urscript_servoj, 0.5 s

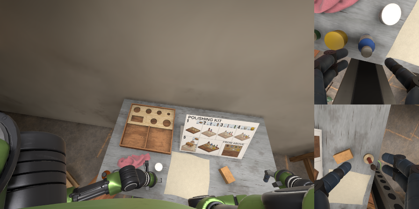R joints 74 -15 133 33 -110 102, 189 -482 297, -13 -13 -98, -95 -26 16, 53, tips 0 -36 146, 12 34 146, -12 34 146. L joints -61 -43 123 18 -43 151, 142 61 154, 1 0 -100, 17 -99 0, 64, tips 0 41 145, 12 -40 146, -12 -40 146. Torso joints 831. Base. Camera 98 10 1022, 52 8 -85, 16 -99 0
servoj([1.2948, -0.2591, 2.3169, 0.5735, -1.9129, 1.7769]) # right
rq_move(147) # right
set_thumb([0.000, -0.036, 0.146]) # right
set_index([0.012, 0.034, 0.146]) # right
set_middle([-0.012, 0.034, 0.146]) # right
servoj([-1.0665, -0.7534, 2.1476, 0.3132, -0.7429, 2.6437]) # left
rq_move(126) # left
set_thumb([0.000, 0.041, 0.145]) # left
set_index([0.012, -0.040, 0.146]) # left
set_middle([-0.012, -0.040, 0.146]) # left
set_torso([0.831])
set_base([0.000, 0.000, 0.0000])

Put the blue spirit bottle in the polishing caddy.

set_index([0.012, 0.035, 0.146]) # right
set_middle([-0.012, 0.035, 0.146]) # right
servoj([-1.0532, -0.6744, 1.8931, 0.4047, -0.5939, 2.5294]) # left
set_thumb([0.000, 0.042, 0.146]) # left
set_base([0.000, 0.000, 0.0001])
